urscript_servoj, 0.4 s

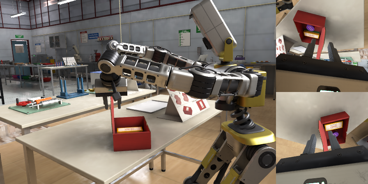R joints 115 25 -110 45 -53 95 -70, 579 -205 261, 0 26 -97, -100 0 0, 36. L joints 97 34 -78 49 -62 95 -70, 579 202 231, 0 -58 -82, 100 -1 0, 37. Torso joints 340. Base. Camera 551 1050 432, -8 -98 -18, -100 9 -3
servoj([2.0122, 0.4306, -1.9282, 0.7872, -0.9269, 1.6510, -1.2191]) # right
rq_move(171) # right
servoj([1.6865, 0.5915, -1.3620, 0.8488, -1.0867, 1.6530, -1.2201]) # left
rq_move(169) # left
set_torso([0.340])
set_base([0.000, 0.000, 0.0000])

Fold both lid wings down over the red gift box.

servoj([1.9629, 0.4125, -1.9291, 0.7776, -0.9367, 1.6168, -1.2213]) # right
servoj([1.6473, 0.5561, -1.3668, 0.8300, -1.0933, 1.6162, -1.2261]) # left
set_base([0.000, 0.000, -0.0003])
